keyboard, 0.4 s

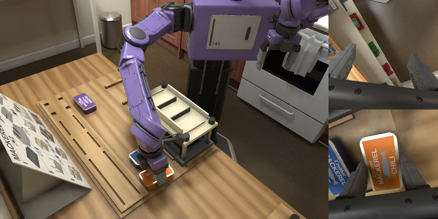R 4 717 500, 12 99 7, 52 0 -86, 58. L 403 499 805, 0 100 0, 100 0 4, 94. Base. Camera 757, 3 67 74, 100 -4 0

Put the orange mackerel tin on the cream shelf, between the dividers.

R> r33 w1 q1 x5
